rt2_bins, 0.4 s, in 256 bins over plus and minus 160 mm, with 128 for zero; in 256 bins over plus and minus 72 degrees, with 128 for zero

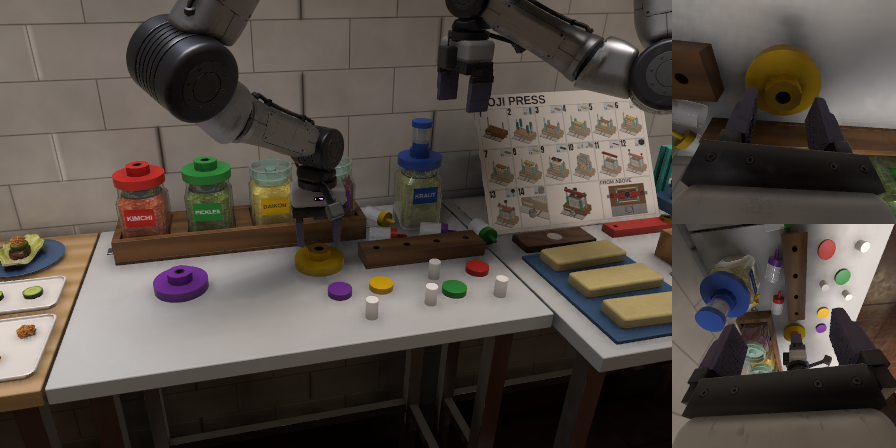R 160 -60 299, -1 1 -100, -98 17 1, 94. L 212 208 61, 0 0 -100, 35 94 0, 55. Base. Camera -581 598 515, 79 -43 -44, -47 -88 0

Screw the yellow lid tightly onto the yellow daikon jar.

0 128 128 128 128 128 128 0 128 128 108 128 128 128 106 128 128 128
